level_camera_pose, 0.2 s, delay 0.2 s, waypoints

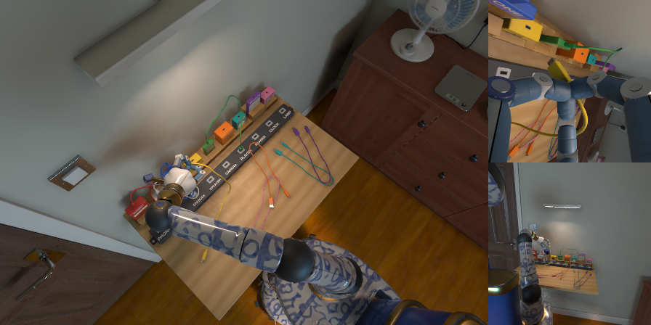R -167 848 349, 12 61 79, 62 -66 41, 0, tips 0 -7 132, 7 4 134, -9 2 135. Base. Camera 1052, 0 92 39, 100 0 0
R458712337512561579562434541000t500500500i500500500m500500500 B500500500

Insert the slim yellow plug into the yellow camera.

R457720345472561575496422562022t500517485i472484469m529487468 B500499500
